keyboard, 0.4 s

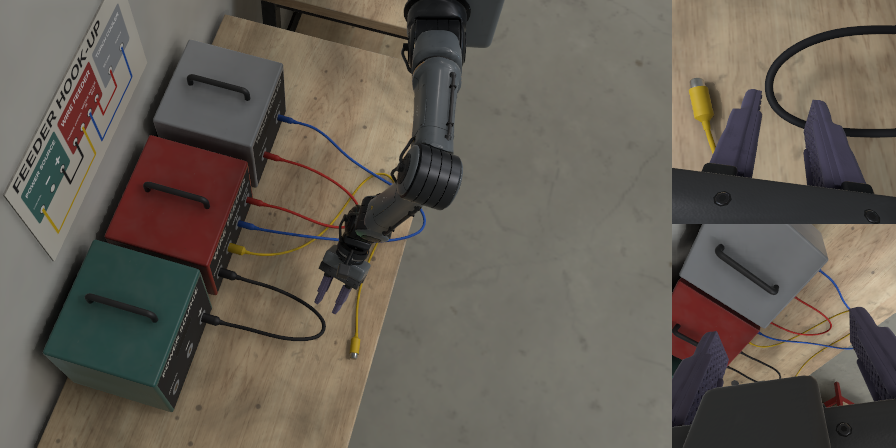R -177 1361 1209, -3 99 -13, 85 9 52, 94. L 22 1787 617, -35 74 -58, -86 -1 51, 34. Base. Camera 1913, 2 91 41, 100 -2 0

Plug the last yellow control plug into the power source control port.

L> d48 f26 s32 k1 q20
